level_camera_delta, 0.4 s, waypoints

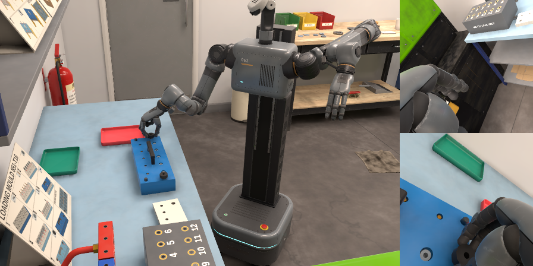R -218 846 1614, -1 100 0, -100 -1 -4, 25, tips 17 25 124, 25 66 125, 6 67 125, -14 43 56. L 503 598 1350, 0 100 1, 40 -1 92, 96, tips 17 13 122, 29 -106 123, 6 -107 125, -18 -107 121. Base. Camera 928, 0 46 89, 100 -1 0

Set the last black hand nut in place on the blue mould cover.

R500502501501459499507t499497500i500503500m500503500r500500500 L500500500 B500500500
